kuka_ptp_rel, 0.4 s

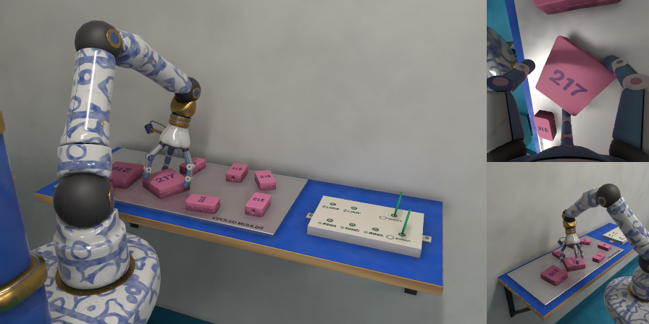R joints -29 33 -34 99 27 74 13, 455 69 39, -31 16 -94, 82 -45 -34, 117, tips 0 -64 148, 61 31 147, -60 30 148. Torso joints 424. Base. Camera -530 -577 584, 85 35 -40, 38 -92 0

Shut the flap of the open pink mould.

PTP_REL {A1 -0.30, A2 -1.16, A3 -1.16, A4 1.52, A5 2.20, A6 -0.80, A7 5.32}
GRIP(62.4)
SET_thumb({thumb_x 0.0, thumb_y 18.9, thumb_z -0.1})
SET_index({index_x -22.6, index_y -12.5, index_z -1.6})
SET_middle({middle_x 22.9, middle_y -13.4, middle_z -1.9})
